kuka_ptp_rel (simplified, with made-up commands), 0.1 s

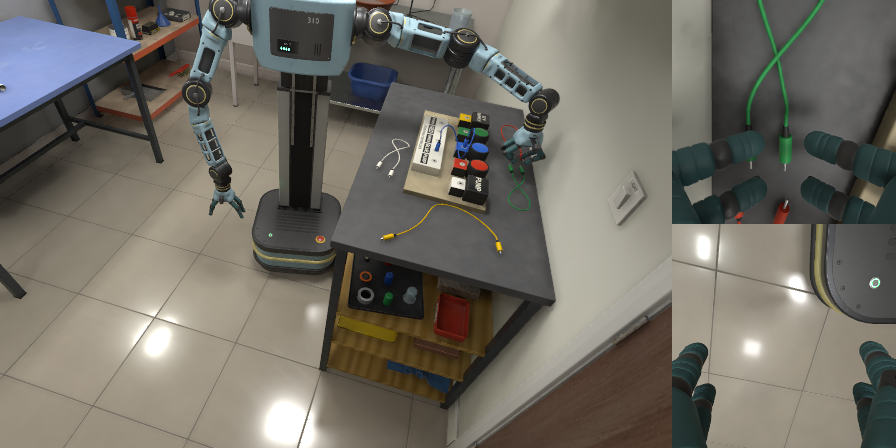R joints 19 30 -103 46 -136 18 149, 203 -291 449, 0 0 -100, 0 100 0, 112, tips 19 -66 131, 19 66 131, -19 66 131, -19 -66 131. L joints 35 87 -52 42 99 -73 38, 289 765 900, 1 7 -100, -8 -99 -7, 24, tips 19 20 109, 19 -20 109, -19 -20 109, -19 20 109. Torso joints 715. Base. Camera 1349 114 1612, -70 4 -72, -4 100 9

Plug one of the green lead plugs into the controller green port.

L: PTP_REL {A1 -0.15, A2 0.03, A3 -0.05, A4 0.22, A5 -0.11, A6 0.17, A7 0.33}
L: GRIP(24.1)
